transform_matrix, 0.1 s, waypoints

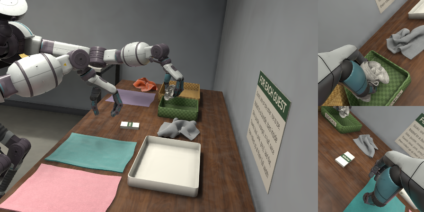R 791 -262 931, 0 -1 -100, 95 31 0, 49, tips 21 23 153, 30 93 154, 6 93 154. L 1045 180 914, -1 -1 -100, -94 35 1, 16, tips 19 -33 154, 30 -69 155, 5 -69 156. Base. Camera 1146 -1434 1402, -10 94 -33, 99 14 9
right matrix: -0.309 0.951 0.001 0.791 0.951 0.309 -0.007 -0.262 -0.007 -0.001 -1.000 0.931; gripper: 0.049; thumb: 0.021 0.023 0.153; index: 0.030 0.093 0.154; middle: 0.006 0.093 0.154
left matrix: -0.351 -0.936 -0.012 1.045 -0.936 0.351 -0.006 0.180 0.009 0.009 -1.000 0.914; gripper: 0.016; thumb: 0.019 -0.033 0.154; index: 0.030 -0.069 0.155; middle: 0.005 -0.069 0.156
base: 0.000 0.000 0.000

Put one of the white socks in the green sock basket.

right matrix: -0.310 0.951 0.001 0.791 0.951 0.310 -0.006 -0.261 -0.006 -0.001 -1.000 0.931; thumb: 0.022 0.023 0.153
left matrix: -0.372 -0.928 0.002 1.068 -0.928 0.372 -0.004 0.190 0.003 -0.003 -1.000 0.907; gripper: 0.002; thumb: 0.022 -0.047 0.151; index: 0.029 -0.062 0.153; middle: 0.006 -0.064 0.153
base: 0.000 0.000 0.001
